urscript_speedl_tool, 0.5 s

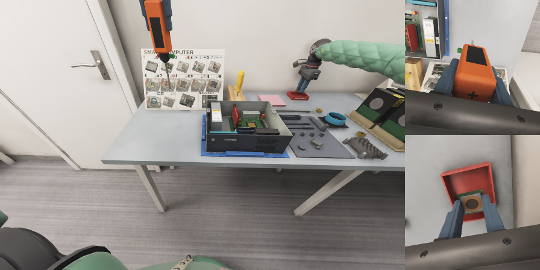R 595 341 796, 0 100 0, 2 0 100, 29. L -114 21 458, 1 100 0, -99 1 16, 42. Base. Camera 395, 0 67 74, 100 0 0

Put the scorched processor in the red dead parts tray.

speedl(in_tool([0.001, 0.000, 0.065, 0.00, 0.00, 0.01]), a=5) # right
rq_move(194) # right
speedl(in_tool([-0.001, -0.001, 0.000, 0.00, 0.00, 0.00]), a=5) # left
rq_move(182) # left
set_base([0.000, 0.000, 0.000])
